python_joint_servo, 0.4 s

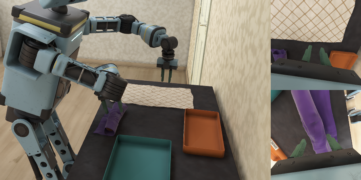R joints 85 2 -106 112 51 -93 34, 304 41 62, 30 -6 -95, -94 16 -30, 70. L joints 104 41 -99 80 91 -80 -60, 554 282 163, 1 0 -100, 99 -16 1, 28. Torso joints 487. Base. Camera 536 -1443 827, -8 92 -39, 99 11 5
right.servo_j([1.491, 0.035, -1.843, 1.956, 0.895, -1.629, 0.597])
right.gripper.move(0.070)
left.servo_j([1.820, 0.724, -1.733, 1.404, 1.593, -1.396, -1.053])
left.gripper.move(0.028)
torso.move(0.487)
base.move(0.000, 0.000, 0.000)

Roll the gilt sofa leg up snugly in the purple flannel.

right.servo_j([1.494, 0.093, -1.764, 1.917, 1.057, -1.542, 0.477])
left.servo_j([1.818, 0.723, -1.734, 1.402, 1.593, -1.395, -1.054])
